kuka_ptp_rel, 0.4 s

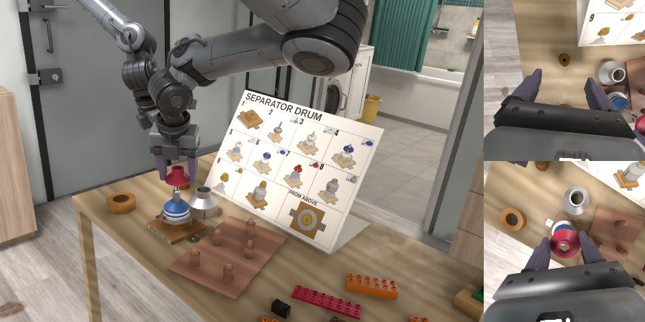R joints 57 22 -103 107 -56 -47 -60, 329 -6 146, 22 19 -96, 65 -76 1, 56. L joints 67 40 -112 104 -41 -39 -51, 426 169 132, 32 -7 -94, -20 -98 0, 84. Torso joints 606. Base. Camera -156 -654 537, 67 63 -40, 70 -71 6

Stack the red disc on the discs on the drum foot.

R: PTP_REL {A1 -0.12, A2 -1.71, A3 -0.02, A4 -1.84, A5 0.35, A6 0.53, A7 -1.17}
R: GRIP(49.9)
L: PTP_REL {A1 0.06, A2 0.12, A3 -0.03, A4 0.02, A5 0.01, A6 0.04, A7 -0.09}
